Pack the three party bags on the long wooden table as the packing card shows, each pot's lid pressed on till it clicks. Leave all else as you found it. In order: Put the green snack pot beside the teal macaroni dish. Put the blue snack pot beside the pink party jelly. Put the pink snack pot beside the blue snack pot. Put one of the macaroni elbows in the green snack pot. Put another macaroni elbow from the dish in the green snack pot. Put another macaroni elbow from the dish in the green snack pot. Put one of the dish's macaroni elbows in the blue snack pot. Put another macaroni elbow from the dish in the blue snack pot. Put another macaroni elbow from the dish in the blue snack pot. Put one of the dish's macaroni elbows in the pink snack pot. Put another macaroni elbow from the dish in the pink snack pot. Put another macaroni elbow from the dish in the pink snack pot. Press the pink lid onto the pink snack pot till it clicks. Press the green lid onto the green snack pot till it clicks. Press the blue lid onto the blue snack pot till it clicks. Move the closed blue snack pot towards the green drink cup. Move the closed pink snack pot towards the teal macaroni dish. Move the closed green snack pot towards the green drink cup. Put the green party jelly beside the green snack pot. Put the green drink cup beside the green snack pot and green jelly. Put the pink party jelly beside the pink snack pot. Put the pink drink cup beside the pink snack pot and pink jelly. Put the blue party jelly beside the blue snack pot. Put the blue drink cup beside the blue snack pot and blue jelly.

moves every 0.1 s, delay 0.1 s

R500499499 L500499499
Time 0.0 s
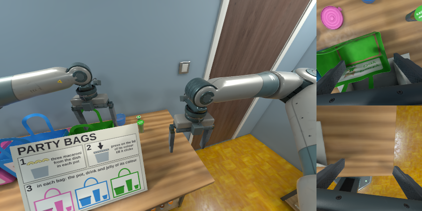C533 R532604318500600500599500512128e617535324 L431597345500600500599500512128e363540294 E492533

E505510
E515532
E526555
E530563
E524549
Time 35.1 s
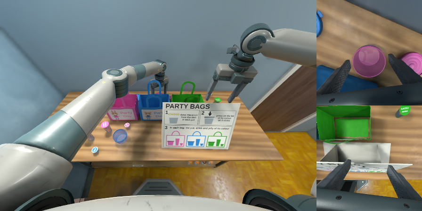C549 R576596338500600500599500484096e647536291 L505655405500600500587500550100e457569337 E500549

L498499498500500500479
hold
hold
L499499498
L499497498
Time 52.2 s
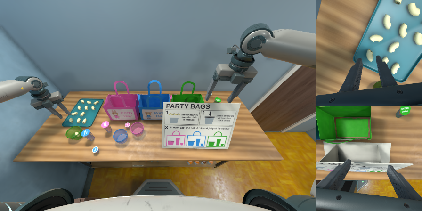C549 R576596338500600501599500484096e648536291 L344648355500600500584500554036e342556273 E500549

L502516499
L503526498500500501500
L503531498
L503530499
L502526499
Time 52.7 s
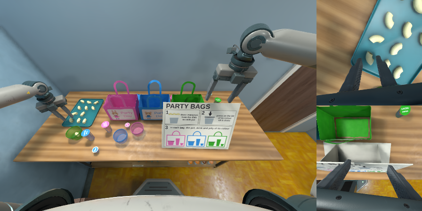C549 R576596338500600500599500484096e648536291 L345657355500600500584501554036e342559275 E500549

L501518499
hold
hold
hold
L501499499501500500481
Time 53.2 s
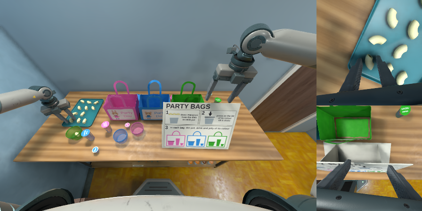C549 R576596338500600500599500484096e648536291 L345663355500600500584500554036e343562276 E500549

hold
hold
hold
L501493499
L501483499500500500496
L502469498
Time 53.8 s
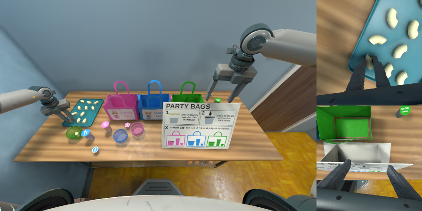C549 R576596338500600500599500484096e648536291 L345663355500600500584500554020e343561276 E500549

L504455495
L511451486
L522458473
L532471461
L538483453
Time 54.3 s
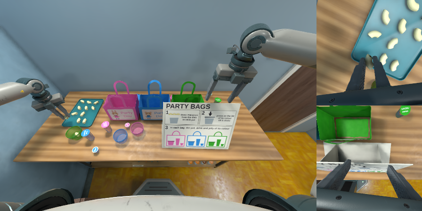C549 R576596338500600500599500484096e648536291 L348647351499600501584500554020e340556268 E500549

L540491451
L540497450
L537500455
L531502463
L522501475
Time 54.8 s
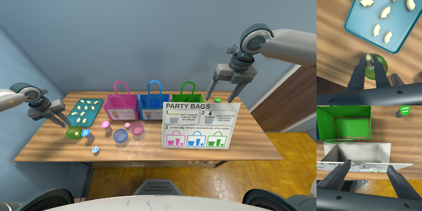C549 R576596338500600500599500484096e647536292 L363643332499600501584500554020e336555253 E500549

L512501486
hold
hold
hold
hold
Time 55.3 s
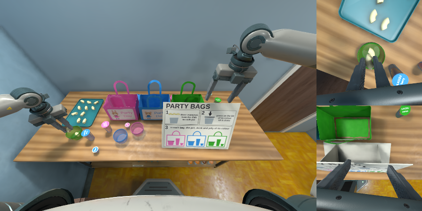C549 R576596338500600500599500484096e647536292 L368644326500600500584500554020e335555250 E500549

L501506498
L501513498
L501522498
L501527499
L501526499
L500520499500501500510
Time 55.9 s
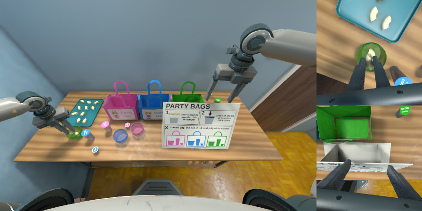C549 R576596338500600500599500484096e647536292 L368652326500600500584500554020e335557252 E500549

L500512498500501500506
hold
L501501499e500497506
hold
hold
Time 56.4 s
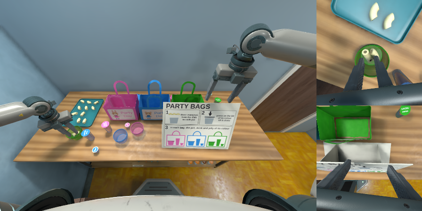C549 R576596338500600500599500484096e647536292 L368656325500600500585500553026e336557253 E500549

hold
hold
hold
hold
hold
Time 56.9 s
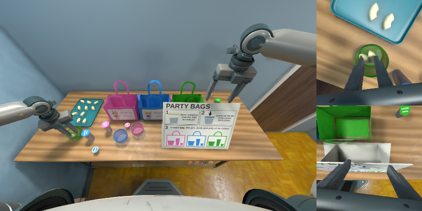C549 R576596338500600500599500484096e647536292 L368656326500600500585500553026e336557254 E500549

hold
L500487499
L500475500
L501466508500499500500
L503466519500498500500
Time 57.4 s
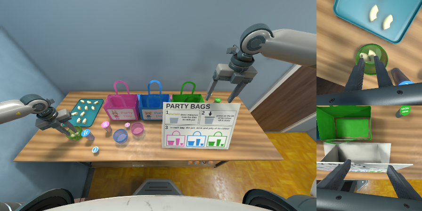C549 R576596338500600500599500484096e647536292 L368652326500600500585500553026e335556252 E500549

L504477538500497500500
L506489554500497500510
L507498565500496500500
L508501569500496500500
L507503569500496501500e527502567
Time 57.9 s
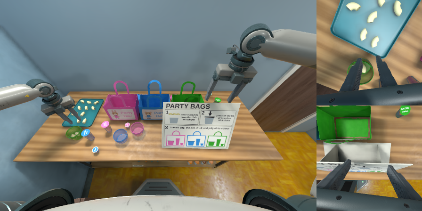C549 R576596338500600500599500484096e647536292 L370645345500600500582500557036e339555266 E500549

L507504569501496501500e531501567
L507505569501496501500e535504565
L507505567501496501500e538507562
L506505557501497500500
L504504543501497500500
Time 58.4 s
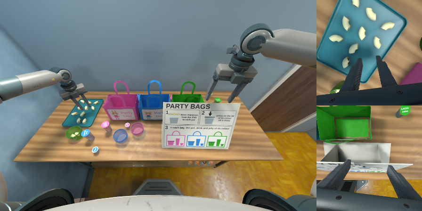C549 R576596338500600501599500484096e647536291 L373647374500600499579501562036e352557292 E500549

L502502526
hold
hold
hold
hold
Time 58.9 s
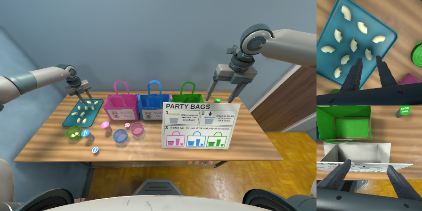C549 R576596338500600501599500484096e647536291 L374648383500600499578500563036e359559301 E500549

hold
L500502499501497501500
L499506499501494501500
L499516498501491501500
L498525498501491500500
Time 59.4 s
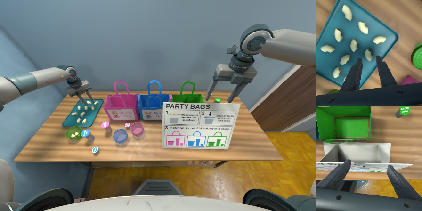C549 R576596338500600500599500484096e647536291 L374650383500600500575500566036e359559301 E500549

L499529499500493500500
L500528499
L500523499
L501519499
L500511499
